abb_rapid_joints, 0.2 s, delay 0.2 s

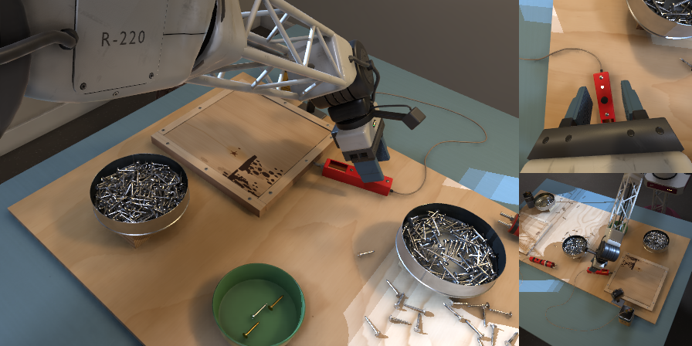R joints -3 46 17 59 -38 56 -83, 1169 -30 61, 16 -50 -85, -95 -31 0, 48. Camera 571 -215 601, 57 42 -70, 64 -77 6
MoveAbsJ [-3.3,46.0,16.8,59.4,-38.3,55.6,-82.9], vmax, fine, tool0;
g_MoveTo 47.7;

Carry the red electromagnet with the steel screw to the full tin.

MoveAbsJ [-3.4,46.7,16.5,58.6,-38.2,56.0,-83.1], vmax, fine, tool0;
